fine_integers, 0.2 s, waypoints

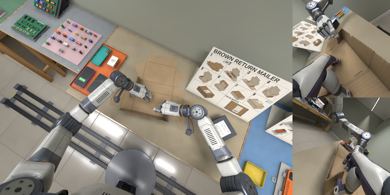R 491 -38 856, -3 34 -94, -10 93 34, 31, tips 16 15 107, 16 78 108, 6 44 74, -10 40 66, -22 39 59. L 544 112 815, 2 -2 -100, -9 100 -3, 96, tips 15 10 123, 21 -104 125, 4 -106 125, -13 -106 122, -28 -104 102. Base. Camera 306 -1 1645, 29 9 -95, 35 -94 2
49128,-3758,85568,1691,-30744,-5396,3069,1551,1533,10722,1589,7843,10782,625,4360,7417,-988,4044,6605,-2160,3949,5939,54358,11232,81545,-1478,31199,-388,9600,1549,982,12273,2086,-10398,12480,424,-10649,12547,-1282,-10634,12196,-2826,-10440,10221,0,0,0

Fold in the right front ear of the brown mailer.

47488,-2392,84868,3016,-30496,-5355,2958,1559,1563,10637,1546,7878,10779,627,4390,7405,-1003,4010,6585,-2053,3869,5976,54115,11357,80372,-1292,31373,100,9600,1512,826,12289,2087,-10573,12455,610,-10536,12628,-1278,-10652,12191,-2801,-10418,10249,-5,-18,-6
